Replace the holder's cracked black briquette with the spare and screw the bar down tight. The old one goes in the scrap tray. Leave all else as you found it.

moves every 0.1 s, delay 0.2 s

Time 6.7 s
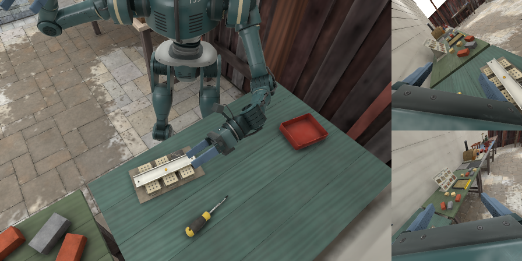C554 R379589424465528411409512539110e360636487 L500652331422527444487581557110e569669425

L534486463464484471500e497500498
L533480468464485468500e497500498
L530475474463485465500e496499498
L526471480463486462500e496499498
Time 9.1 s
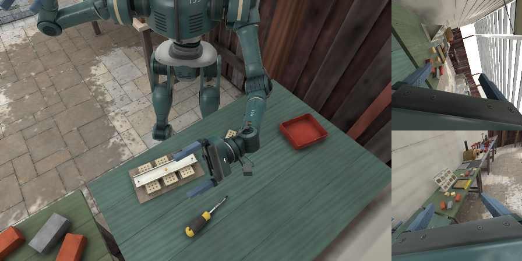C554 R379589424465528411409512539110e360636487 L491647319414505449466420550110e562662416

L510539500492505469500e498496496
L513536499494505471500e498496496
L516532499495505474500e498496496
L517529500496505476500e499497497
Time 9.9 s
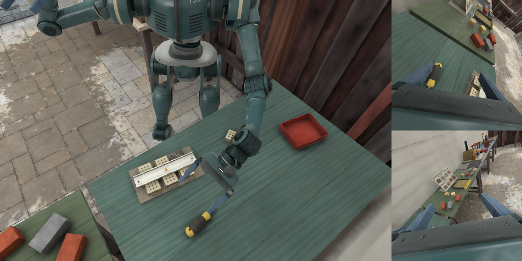C554 R379589424465528411409512539110e360636487 L501677318434560454432480571110e561659414

L514513500500502487500e499498499
L512509499500501490500e499498499
L509505499499500493500e500499499
L506502499499500496500e500499499
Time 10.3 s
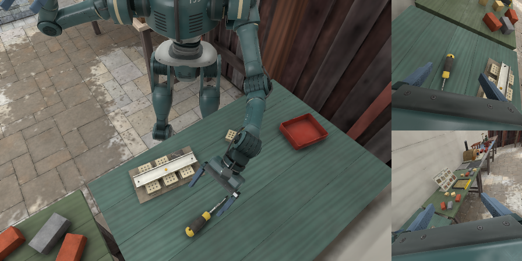C554 R379589424465528411409512539110e360636487 L508683318447572455432496574110e560658413

L503501499500500498500
hold
hold
L500500500500500500460
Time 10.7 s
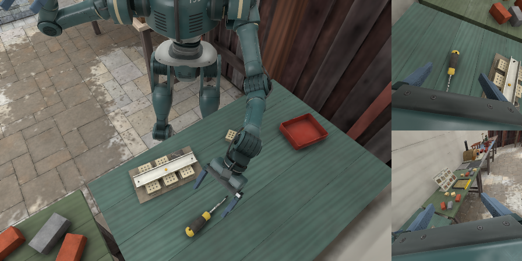C554 R379589424465528411409512539110e360636487 L510684317451574455432500574110e560658413

L500500500500500500460
L500500500500500500460
L500500500500500500460
L500500500500500500460
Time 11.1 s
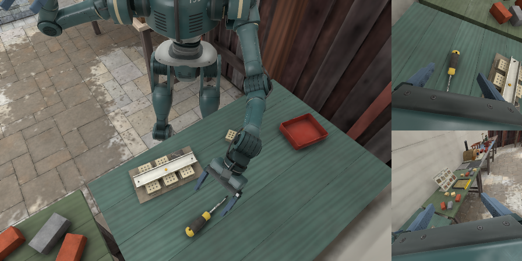C554 R379589424465529411409512539110e360636487 L510684317451574455432500574097e560658413

L500500500500500500467
hold
hold
hold
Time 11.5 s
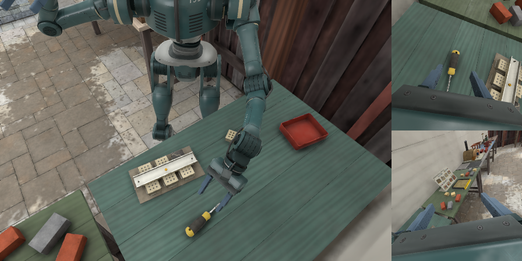C554 R379589424465529411409512539110e360636487 L510684317451574455432500574061e560658413

hold
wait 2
L498506503500495500480
L497513505500489500500
L496520508500484500500
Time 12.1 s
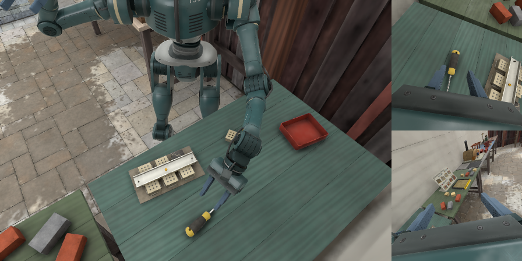C554 R379589424465528411409512539110e360636487 L510685318452574453430500572050e560659414

L495523510500480500500
L495526511500478500500
L495526511499479500500e497517514
L497524508499484500500e502509508
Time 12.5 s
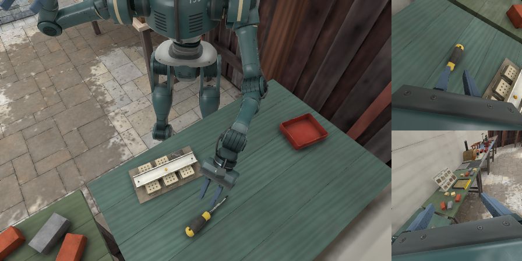C554 R379589424465529411409512539110e360636487 L508693321464574444416500554030e560665419

L499522505500490500500e504502503
L500519502e505498500
L500517501e506497498
L501510500e505498498
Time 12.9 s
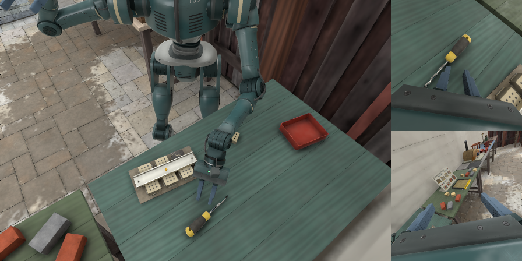C554 R379589424465528411409512539110e360636487 L507703324476574437406500535030e560670423

L501505500
L500501500
hold
hold
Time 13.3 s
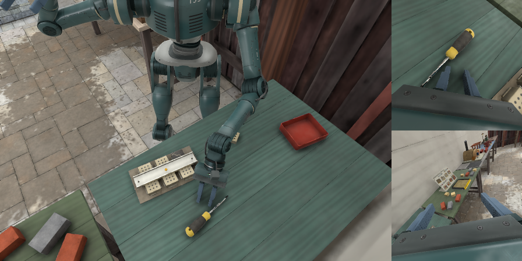C554 R379589424465528411409512539110e360636487 L507707324476574437406500535030e561669422

L500490500
L499480500
L500475499
L499475498
L498471495
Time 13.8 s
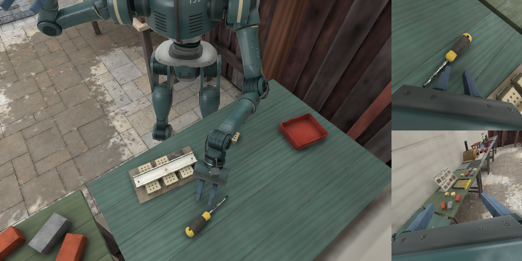C554 R379589424465528411409512539110e360636487 L507701324476574437407500536030e562668422

L497467493
L497472493
L498479494
L499488496
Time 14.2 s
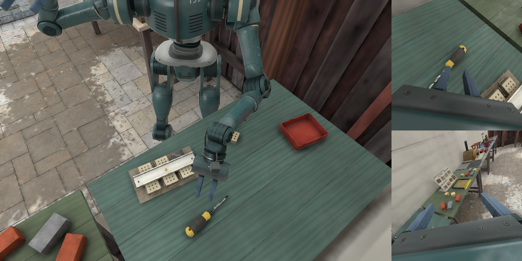C554 R379589424465528411409512539110e360636487 L506688322476574437407500535030e562663417

L499494498
hold
hold
hold
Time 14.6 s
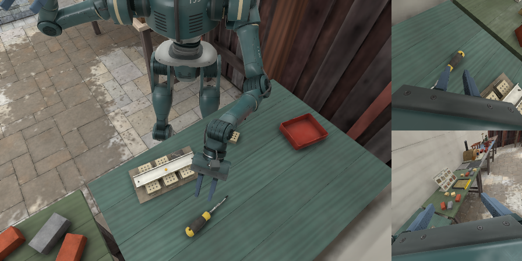C554 R379589424465528411409512539110e360636487 L506684321476574437407500536030e561661416

L504506499500505500500
L508512498500511500500
L513518498501516500500
L515521498501520500500
L516523498500522500500
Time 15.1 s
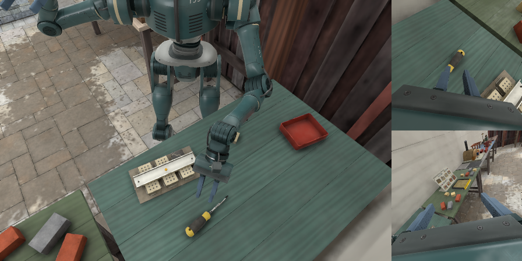C554 R379589424465528411409512539110e360636487 L508688320470574440411500545030e565661416

L516524498500522500500
L513523499500516500500
L507520500499510500500
L502518500
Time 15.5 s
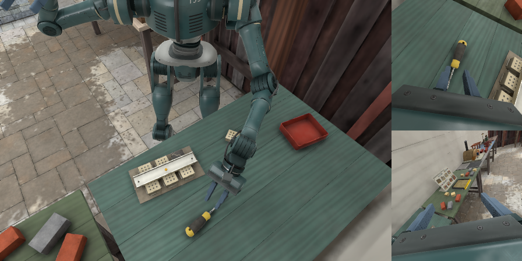C554 R379589424465528411409512539110e360636487 L514698319454575453429500570030e568659416

L501517500500501500500
L500511500
L500506500
hold
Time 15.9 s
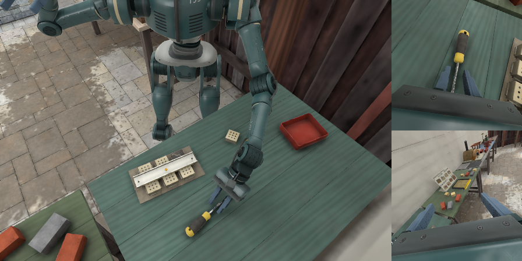C554 R379589424465528411409512539110e360636487 L515705319451574455433500574030e566660416

hold
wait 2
L500501500
L500502500
L500503500
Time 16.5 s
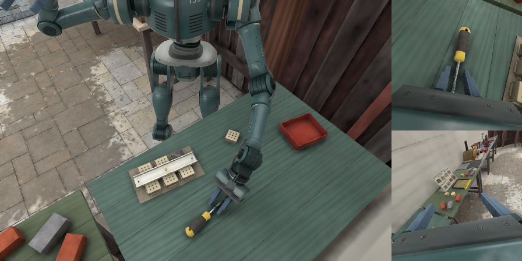C554 R379589424465528411409512539110e360636487 L515706319451575455433500574030e566660416

L500504500
L500504500
L500500500
hold
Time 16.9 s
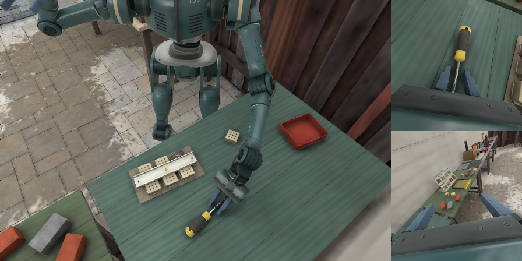C554 R379589424465528411409512539110e360636487 L515707319451575455433500574030e565660416

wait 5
L500499500
L500499500500500500470
hold
hold
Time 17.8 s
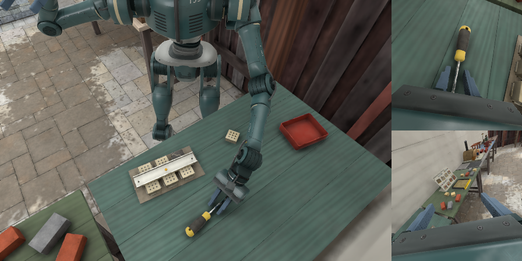C554 R379589424465528411409512539110e360636487 L515707319451575455433500574029e565660416

hold
hold
hold
hold
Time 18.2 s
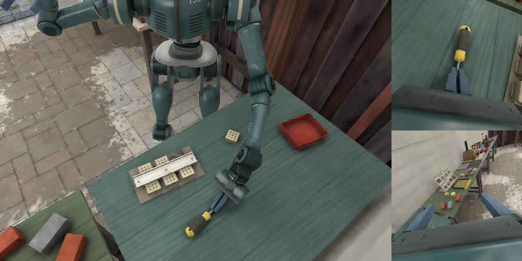C554 R379589424465528411409512539110e360636487 L515707319451575455433500574005e565660416

hold
R508506497503496497460 L500492500
R518513494506492493460 L499483501
R527520490508488489460 L498473503500501501500
R533525488510485487461 L496468509500503502500
R536527488512484486500 L489466524499508504500
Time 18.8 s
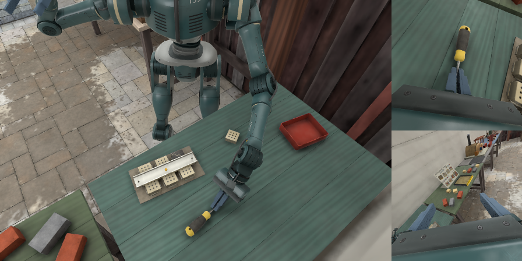C554 R383592422472534410407514535101e359636487 L515704319451575455433500574004e567660416

R537526489512483485500 L480467540498513506500
R537526489512483485500 L475469551497516508500
R536525489511483486500 L474472554497518509500
R537526489511483486500 L473472557498519510500e515512520
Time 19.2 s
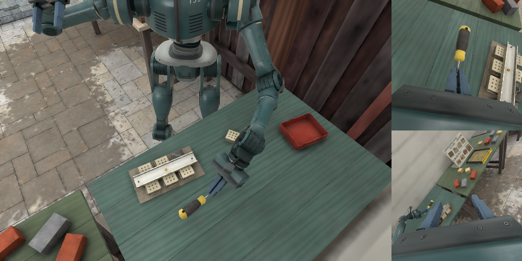C554 R398603417501551414406530516065e360636486 L511690329443571459441498581004e575660419

R536524490511484485500 L474472556498518510500
R536524491512484485500 L473472557497518509500
R536524491511483486500 L474472557497518509500
R536523491511483486500e498492498 L475472556498518510500
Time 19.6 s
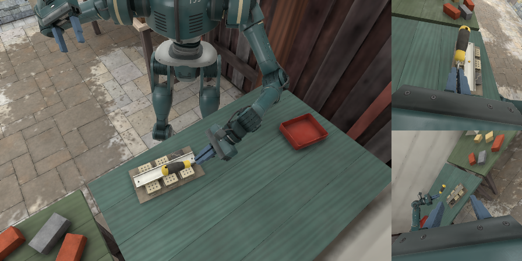C554 R415615411537561430414551499062e360637486 L499676356424560475467496594004e583666429

R535522491511483486500e497487495 L475472556498518510500
R534522491511484486500e500497485 L475471557497518509500
R534522491511484485500e510522469 L476472556497518509500
R535521491511483485500e518537461 L481477546498515508500
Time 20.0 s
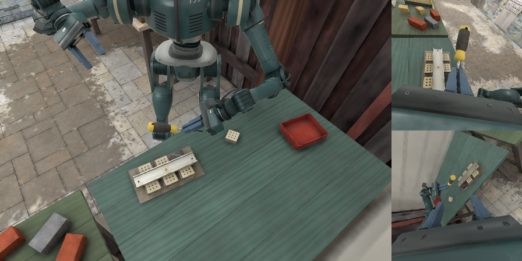C554 R431625407565561454428569489062e359634483 L489664380413548494492497600004e585668434

R534520492511484486500 L486483532499510506500
R528517493509487489500 L492490519500506504500
R519512495506490493500 L496496507
R511506498503494496500 L499499502
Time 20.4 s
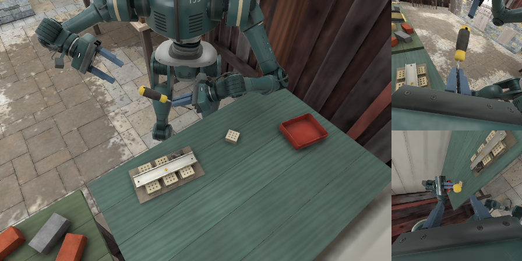C554 R443633404583551478446583487062e365646470 L483656396409541509510501600004e584670435

R504502499501498498500
hold
hold
hold
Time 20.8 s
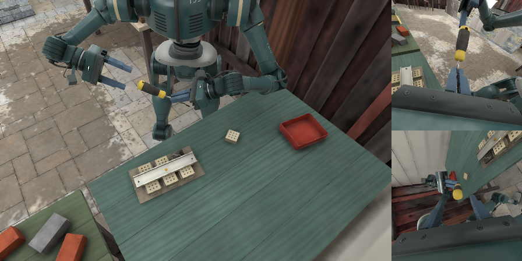C554 R449637402588545489453588487062e370651464 L482655398409539511512501599004e583670435

R507504499
R514508498
R522512497500500499500
R526514497
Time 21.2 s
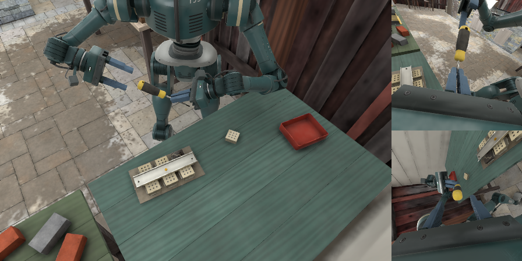C554 R451638402588546489453587487062e370652464 L482655398409539511512501599004e583670435

R526515498
R524513497
R524512497
R524511498
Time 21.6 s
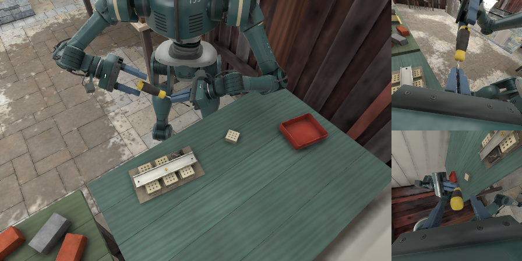C554 R461644401589545489454588487062e375656460 L482655398409539511512501599004e583670435

R518509498
R512506499
R507504499
R504502500
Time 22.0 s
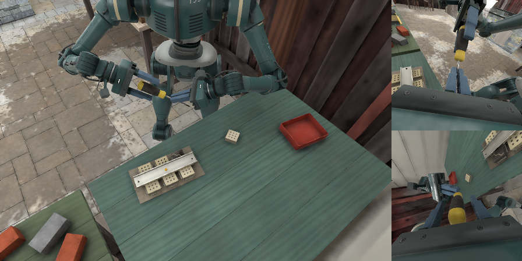C554 R470648400589545489454588487062e380660456 L482655398409539511512501599004e583670435

hold
hold
R500500500500500500460
R500500500500500500460
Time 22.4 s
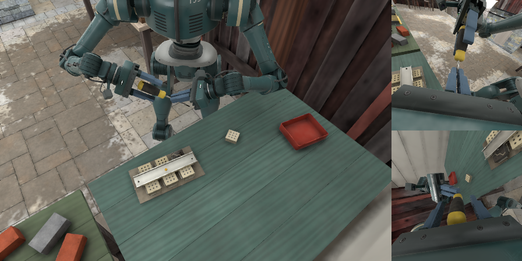C554 R472649399589545489454588487062e381661456 L482655398409539511512501599004e583670435

R500500500500500500460
R500500500500500500460
R500500500500500500460
R500500500500500500467
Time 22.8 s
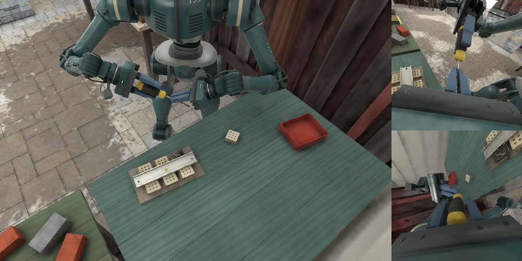C554 R472649399589545489454588487037e381661456 L482655398409539511512501599004e583670435

hold
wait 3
L499500500500500500526
hold
hold
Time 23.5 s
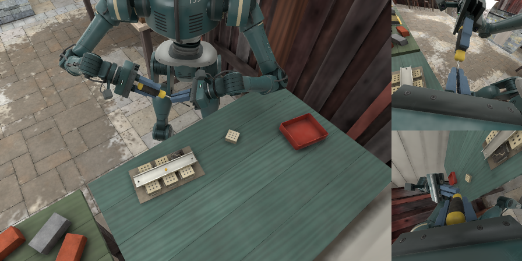C554 R471649399589545489454588487028e381661456 L482655398409539511512501599004e583670435

L500500500
hold
hold
L505497500
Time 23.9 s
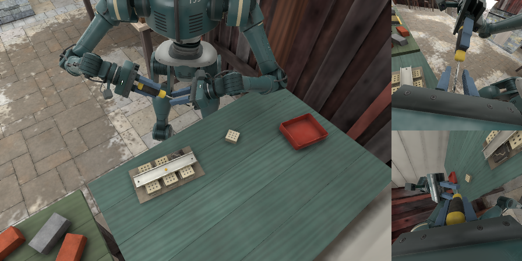C554 R472649399589545489454588487028e381661456 L482655398409539511512501599030e583670435

L513491499
L523485497500499499540
L533483495500498498540
R500501496501500503500 L543492492501493496540e527488513
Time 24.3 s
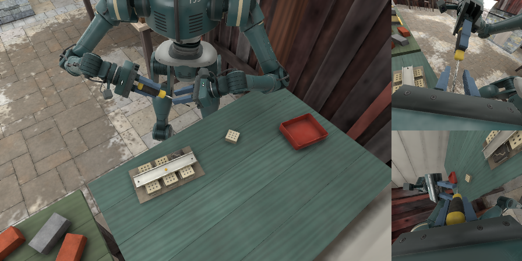C554 R472649399589545489454588487028e381661456 L486652398409539511512501599030e585669435

R501504488502501508500 L551509487503486492538
R502506480502501514500 L555523484504480488500
R502508472503502520500 L555530483504478487500
R501510467504503524500 L556532484504477487500
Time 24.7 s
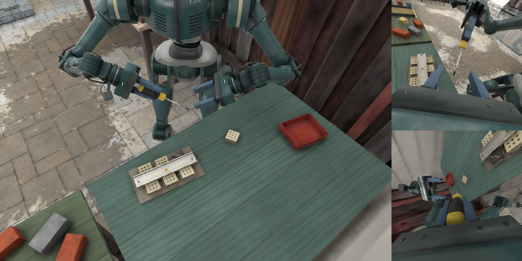C554 R472650395583554489445583490028e383658449 L508654392413549495492497600069e601662444

R501510466504503524500 L555532484504478487500e527479533
R500509467504503524500 L556532484504478486500e522479529
R500509467504503524500 L556532484504477486500e518479525
R500508467504502524500 L551528486503479487500
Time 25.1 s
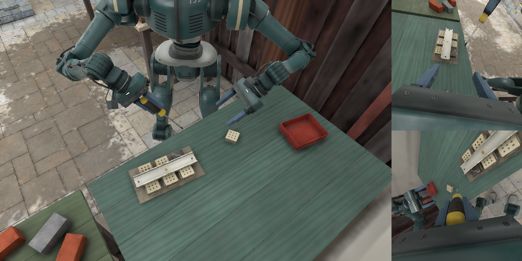C554 R472654381559580491419559497028e392646431 L532668385430566472459496591080e614653458

R500508467504502524500 L540522489503484490500
R499507466503503524500 L526514493502490494500
R499507466503503525500 L513507497501495497500
R499505471503502522500
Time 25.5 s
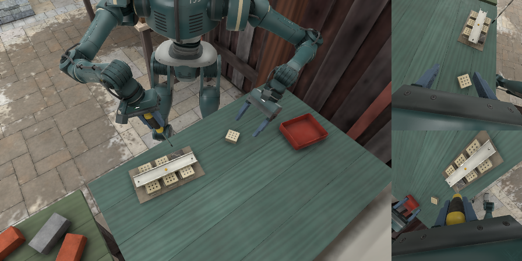C554 R472658368531595496405532503028e403636420 L548677380448576461439499579080e618647464

R500503478502501516500
R499502486501501510500
R500501493500501505500
R500501497500500502500
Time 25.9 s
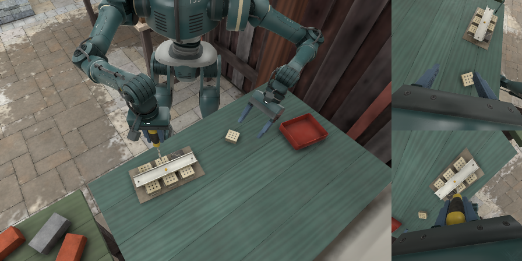C554 R472660357502600500400502507028e423624412 L550678380450577460437500578080e618646465

hold
hold
hold
R501502499500523500500
R502504497500545500500
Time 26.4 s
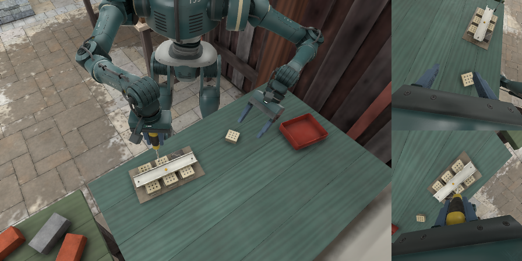C554 R472660356500600500400500506028e424623411 L550678380450577460437500578080e618646465

R503505496500554500500
R502505497500555500500e505504500
R501505498500555500500e503503500
R501505497500556501500
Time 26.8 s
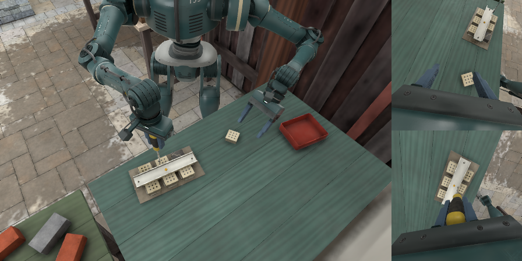C554 R472662355500600500423500563028e427625411 L550678380450577460437500578080e618646465

R501505498500554501500
R500505499500555500500
R500504499500555500500
R500504499500555500500
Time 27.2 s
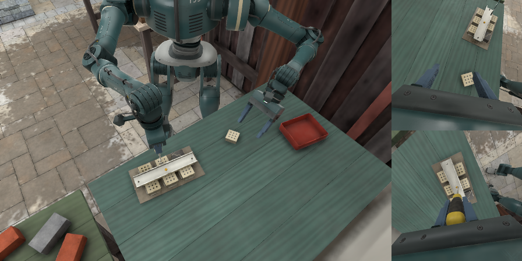C554 R473664354500600500483500598028e428627411 L550678380450577460437500578080e618646465

R500504500500555500500
R500504501500555500500
R500504501500556500500
R501504502500555501500e502506501
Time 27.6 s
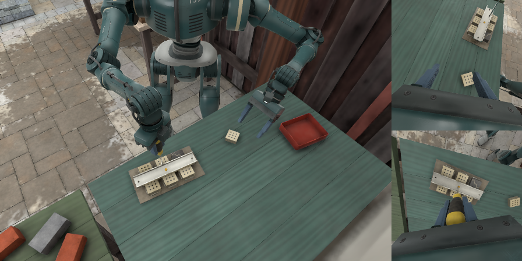C554 R473666354500600500559500581028e430630412 L550678380450577460437500578080e618646465

R501503502500555501500
R501502502500555500500
R502503502500555500500
R502503502500555500500
